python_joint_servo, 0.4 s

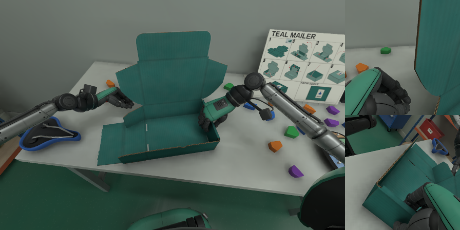R joints 18 53 -15 108 89 -83 -67, 403 -240 46, 2 0 -100, -2 100 0, 5, tips 15 37 124, 21 57 125, 4 57 126, -12 55 122, -27 55 110. L joints 61 45 -72 87 96 -26 15, 569 53 61, -12 -66 -74, -95 29 -10, 0, tips 14 -44 124, 22 -53 126, 4 -51 125, -13 -51 121, -28 -53 109. Torso joints 242. Base. Head -13 44. Camera 134 -18 508, 61 -16 -78, -22 -97 3
right.servo_j([0.306, 0.930, -0.256, 1.883, 1.546, -1.457, -1.175])
right.gripper.move(0.005)
right.move_thumb(0.015, 0.037, 0.124)
right.move_index(0.021, 0.057, 0.125)
right.move_middle(0.004, 0.057, 0.126)
right.move_ring(-0.012, 0.055, 0.122)
right.move_little(-0.027, 0.055, 0.110)
left.servo_j([1.070, 0.789, -1.265, 1.521, 1.680, -0.460, 0.265])
left.gripper.move(0.000)
left.move_thumb(0.014, -0.044, 0.124)
left.move_index(0.022, -0.053, 0.126)
left.move_middle(0.004, -0.051, 0.125)
left.move_ring(-0.013, -0.051, 0.121)
left.move_little(-0.028, -0.053, 0.109)
torso.move(0.242)
base.move(0.000, 0.000, 0.000)
head.move(-0.225, 0.767)

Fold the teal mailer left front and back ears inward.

right.gripper.move(0.000)
right.move_thumb(0.020, 0.074, 0.104)
right.move_index(0.020, 0.037, 0.116)
right.move_middle(0.004, 0.045, 0.119)
right.move_ring(-0.012, 0.049, 0.119)
right.move_little(-0.027, 0.055, 0.109)
left.move_thumb(0.014, -0.047, 0.123)
left.move_index(0.021, -0.050, 0.125)
left.move_middle(0.004, -0.050, 0.125)
